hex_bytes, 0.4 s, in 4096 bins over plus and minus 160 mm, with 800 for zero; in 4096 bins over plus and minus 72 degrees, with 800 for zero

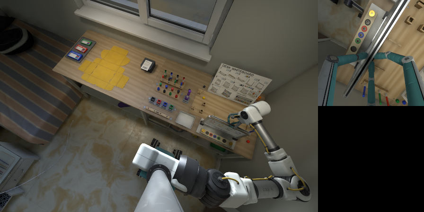R 517 1006 250, -7 100 -3, 44 6 90, 14, tips 0 -14 200, 11 7 199, -10 7 199. Base. Camera 1254, -1 93 36, 100 1 0

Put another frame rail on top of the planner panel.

7E780085A800800800FFB800800800800800800800800800800800800
